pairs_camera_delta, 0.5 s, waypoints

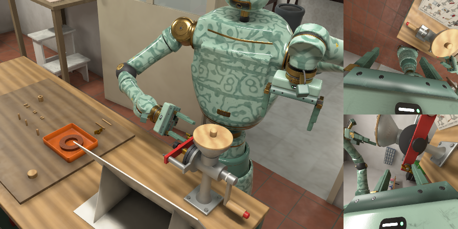R 54 57 1151, 74 41 -53, -39 91 16, 58. L 302 10 883, -4 82 57, -89 -29 35, 110. Base. Camera 879, 4 -82 -57

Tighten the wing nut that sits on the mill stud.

R: position x=+12 y=+1 z=+13 rotation rx=+0.3 ry=-0.2 rz=+0.0 | L: position x=+1 y=+0 z=+0 rotation rx=-0.1 ry=+0.0 rz=+0.0 | base forward=+0 left=+0 turn_left=+0.0
